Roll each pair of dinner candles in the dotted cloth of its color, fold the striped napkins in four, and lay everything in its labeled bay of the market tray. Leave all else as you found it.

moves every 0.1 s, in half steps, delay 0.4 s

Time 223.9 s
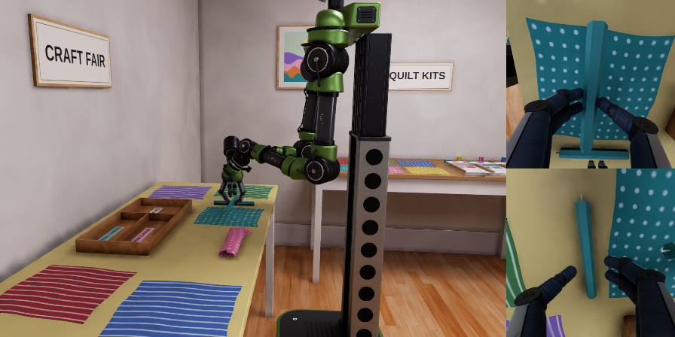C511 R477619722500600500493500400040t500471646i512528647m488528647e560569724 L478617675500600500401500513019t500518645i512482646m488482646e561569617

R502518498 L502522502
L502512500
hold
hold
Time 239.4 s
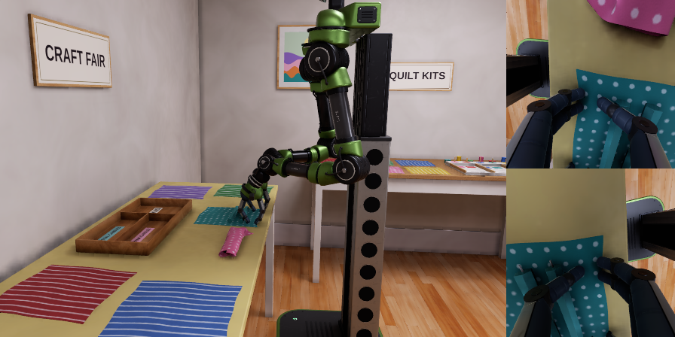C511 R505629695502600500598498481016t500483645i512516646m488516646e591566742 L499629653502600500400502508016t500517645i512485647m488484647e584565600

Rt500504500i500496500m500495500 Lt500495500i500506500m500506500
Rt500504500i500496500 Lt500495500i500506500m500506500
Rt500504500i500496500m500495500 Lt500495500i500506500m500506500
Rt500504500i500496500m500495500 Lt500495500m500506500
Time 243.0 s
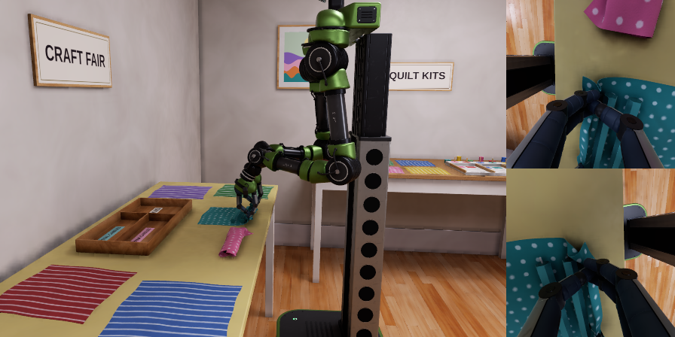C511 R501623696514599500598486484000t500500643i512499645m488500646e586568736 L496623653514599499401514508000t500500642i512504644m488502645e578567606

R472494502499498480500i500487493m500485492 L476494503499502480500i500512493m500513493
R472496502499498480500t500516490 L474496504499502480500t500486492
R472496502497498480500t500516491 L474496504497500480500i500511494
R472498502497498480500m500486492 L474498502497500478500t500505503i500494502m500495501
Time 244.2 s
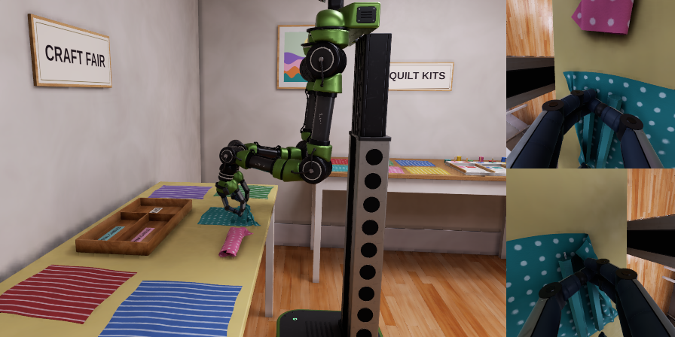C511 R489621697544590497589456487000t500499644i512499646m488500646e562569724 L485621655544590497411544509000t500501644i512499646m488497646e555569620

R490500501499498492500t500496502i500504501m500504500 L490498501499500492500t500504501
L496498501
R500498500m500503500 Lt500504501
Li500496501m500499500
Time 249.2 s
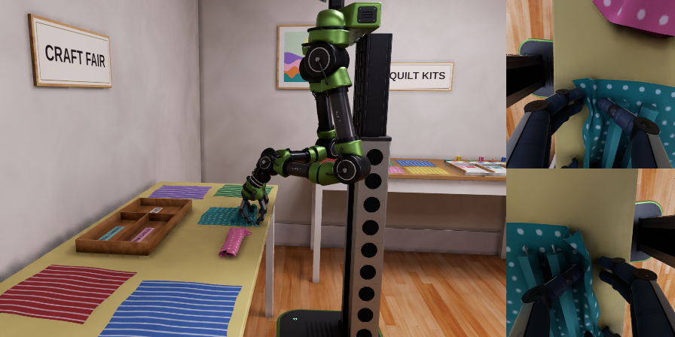C511 R503629691503600499600497492020t500481645i512518647m488518647e589566740 L500629653503600500400503508020t500519645i512482647m488482647e584565600

Rt500504501i500495500m500495500 Li500506500m500505500
Rt500504501i500495500m500495500 Lt500496501i500506500m500505500
Rt500504501i500495500m500495500 Lt500496501i500506500m500505500
Rt500505500i500495500m500495500 Lt500496501i500506500m500505500
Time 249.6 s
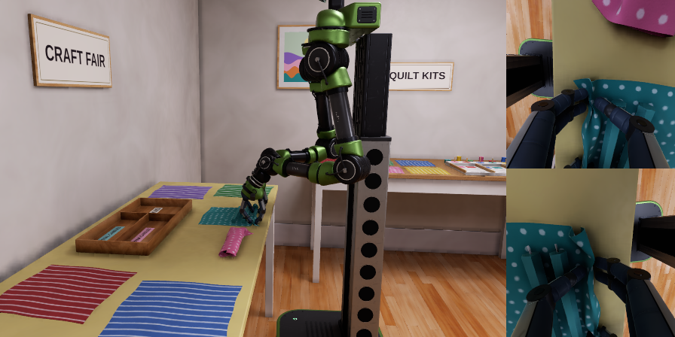C511 R503629691504600499600496492009t500486645i512512647m488512647e589566740 L500629653503600500400503508008t500513645i512488647m488488647e584565600

Rt500505500i500495500m500494500 Lt500495500i500506500m500505500
Rt500505500i500494500m500494500 Lt500499500m500506500
Rt500502499i500497499m500497499 Lt500494498i500505498m500505498
Rt500510496i500491496m500492496 Lt500488494i500510495m500509495
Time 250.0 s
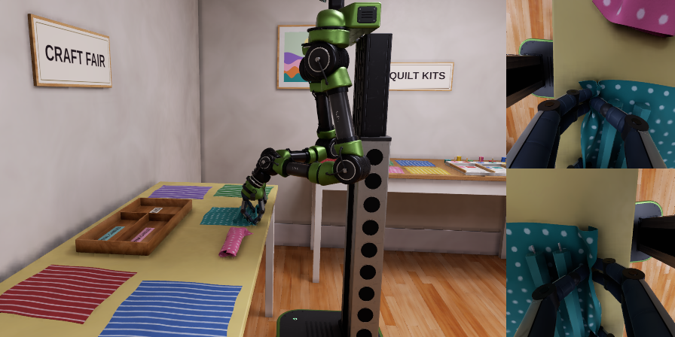C511 R503629691504600499600496492000t500492646i512506647m488506647e589566740 L500629653504600500400504508000t500508646i512495647m488494647e584565600

Rt500516492i500487493m500487493 Lt500482491i500515493m500513493
Rt500519491i500485493m500485493 Lt500481491i500515493m500514493
Rt500518491 Lt500482491
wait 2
R502500502 L502502498
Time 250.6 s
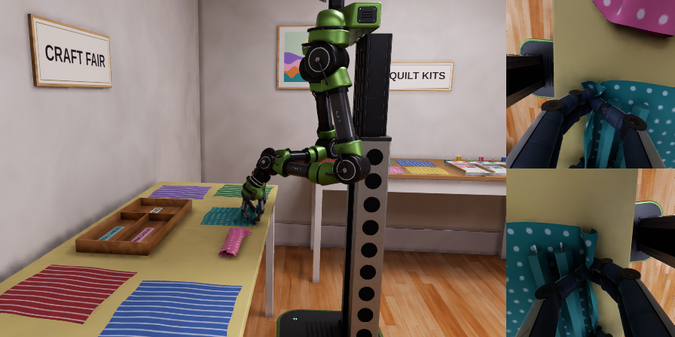C511 R503629691504600499600496492000t500493646i512504647m488504647e589566740 L500629653504600500400504508000t500507646i512496647m488496647e584565600

R500494502502500498500 L502498498500500498500
R496484503501500496500 L500490500
R492476501499500494500 L496482501500500498500
R488474502499500492500 L492478501499500496500
R486476502499500490500 L488478502499500492500
R482478502500500488500 L486480502499500490500
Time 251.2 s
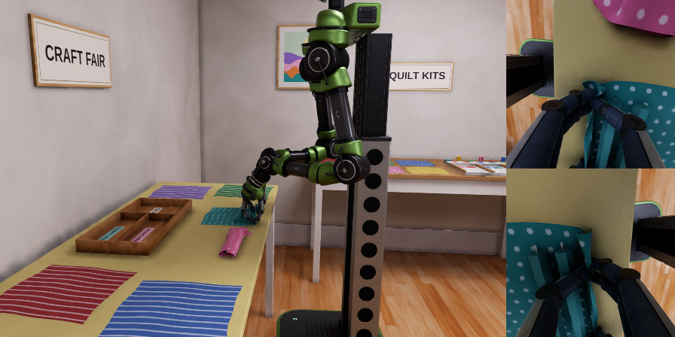C511 R503628692504600500600496492000t500493646i512504647m488504647e589567740 L500629653504600500400504508000t500507646i512497647m488496647e584565600

R482480502500502486500 L484482502500500488500
R482482502500502486500 L482482502500500488500
R482484502500502486500 L482482502500500488500
R482486502500502488500 L482484502498500488500
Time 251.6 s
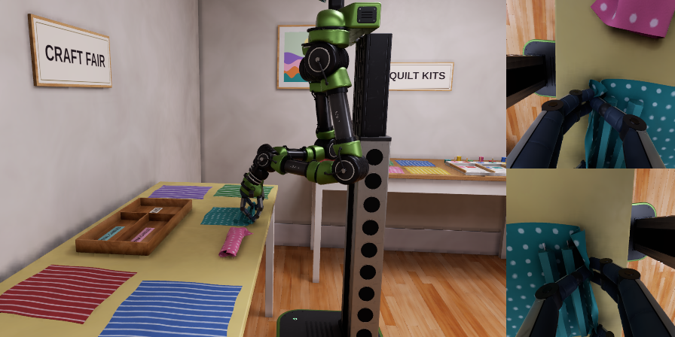C511 R501624692508600499599491492000t500493646i512504647m488504647e587567737 L499625653506600500401507508000t500507646i512497647m488496647e583566601

R482488502500502488500 L482486500498500486500
R482488502498500488500 L482486502498500486500
R484488502498500486500 L480486501498500486500
R484488502498500486500 L480488503498500484500
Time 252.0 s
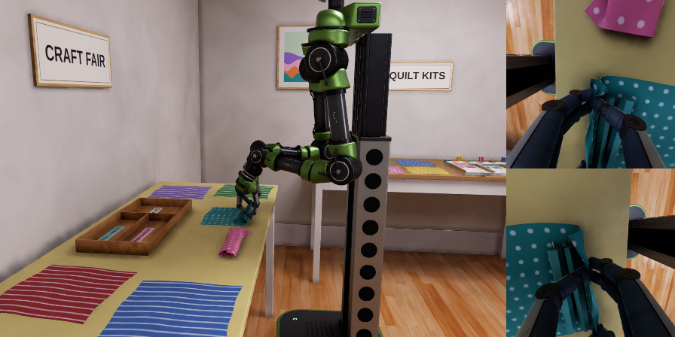C511 R498621692517599499598483491000t500493646i512504647m488504647e581568733 L496622654514599500401514508000t500507646i512497647m488496647e578567606

R484490502500502486500 L480488503498500484500
R486492502500502488500 L482488502500500484500
R488492502501500490500 L484490502500500486500i500514493
R494494501499500492500 L488492502501500490500
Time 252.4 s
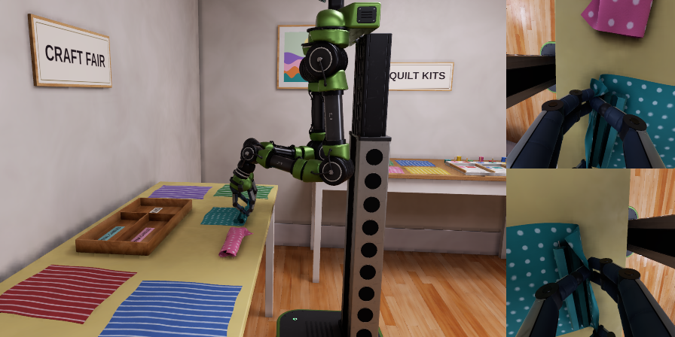C511 R495619693524597498596476490000t500493646i512504647m488504647e576569729 L493620654522598499403522508000t500507646i512497647m488496647e572569610

R496496501 L492494501499500494500
hold
L500498500
hold
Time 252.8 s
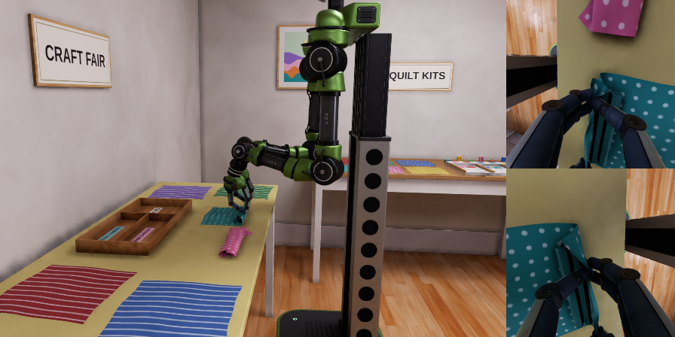C511 R493618693532595498594468490000t500493646i512504647m488504647e570569727 L489618654531595498405531508000t500507646i512497647m488496647e565569615

hold
R496500501501500496500 L496500501499500496500
R492502501501500492500 L492500501499500492500
R484502500500500488500 L484504500500500486500
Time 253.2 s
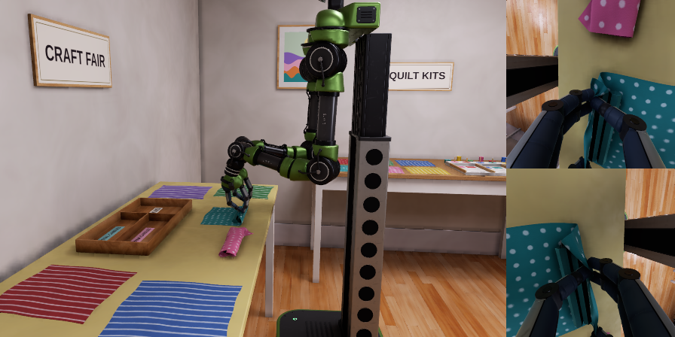C511 R492617693534594497594466490000t500493646i512504647m488504647e568569726 L488617655534594498406534508000t500507646i512497647m488496647e563569616

R480504501498500484500 L480506501500500484500
R478506501498500482500 L478506501500500482500
R478506503498500482500 L478506501498500482500
R480508503500498482500 L478508501498500482500
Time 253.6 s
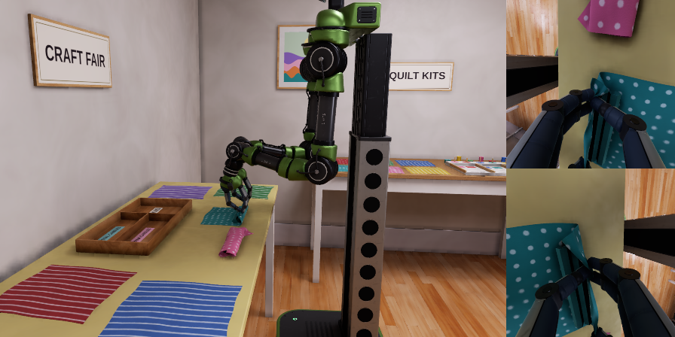C511 R491618693537593498592463490000t500493646i512504647m488504647e567569725 L487618655536593498407537508000t500507646i512497647m488496647e561569617

R478510503500500482500 L480510501498500482500
R480512501500500484500 L482512500500500484500
R482512500498500486500 L484510500500500486500
R488508502499500490500 L488508500500500488500
